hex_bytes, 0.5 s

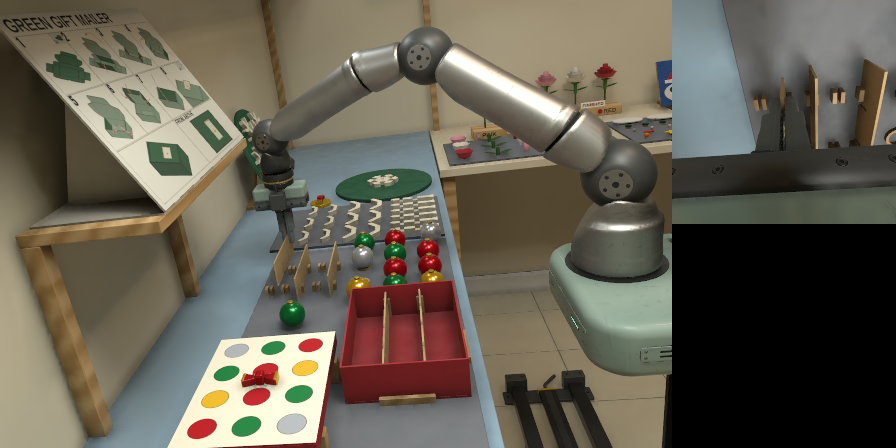R -173 462 1195, 0 100 0, 99 0 -11, 2. Base. Camera 551, -5 35 94, 99 14 0

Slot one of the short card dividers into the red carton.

61996B4327FB803BC4FFF800800800
